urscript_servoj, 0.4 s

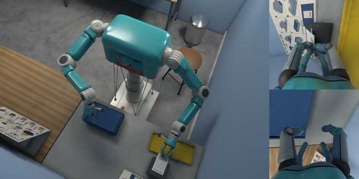R joints 77 28 -62 83 63 -83 94, 562 -51 175, 35 11 -93, 84 -47 26, 59, tips 0 -36 123, 36 0 123, 0 36 123, -36 0 123. L joints 3 55 -14 95 15 -14 86, 545 478 75, 95 -6 -31, -27 -70 -67, 8, tips 0 9 122, 12 0 123, 0 -12 123, -10 0 122. Torso joints 443. Base. Camera 806 362 1435, -40 -18 -90, -45 89 2
servoj([1.3513, 0.4953, -1.0838, 1.4516, 1.0994, -1.4438, 1.6479]) # right
rq_move(135) # right
set_thumb([0.000, -0.036, 0.123]) # right
set_index([0.036, 0.000, 0.123]) # right
set_middle([0.000, 0.036, 0.123]) # right
set_ring([-0.036, 0.000, 0.123]) # right
servoj([0.0436, 0.9556, -0.2404, 1.6617, 0.2660, -0.2491, 1.4952]) # left
rq_move(239) # left
set_thumb([0.000, 0.009, 0.122]) # left
set_index([0.012, 0.000, 0.123]) # left
set_middle([0.000, -0.012, 0.123]) # left
set_ring([-0.010, 0.000, 0.122]) # left
set_torso([0.443])
set_base([0.000, 0.000, 0.0000])

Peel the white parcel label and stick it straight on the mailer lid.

servoj([1.3519, 0.4925, -1.0840, 1.4468, 1.1007, -1.4442, 1.6465]) # right
set_thumb([0.000, -0.036, 0.124]) # right
set_middle([0.000, 0.036, 0.124]) # right
set_ring([-0.037, 0.000, 0.123]) # right
servoj([0.0507, 0.9542, -0.2459, 1.6528, 0.2680, -0.2479, 1.4950]) # left
rq_move(255) # left
set_thumb([0.000, -0.016, 0.100]) # left
set_index([-0.025, 0.000, 0.089]) # left
set_middle([0.000, 0.027, 0.087]) # left
set_ring([0.027, 0.000, 0.087]) # left
set_base([0.000, 0.000, 0.0004])
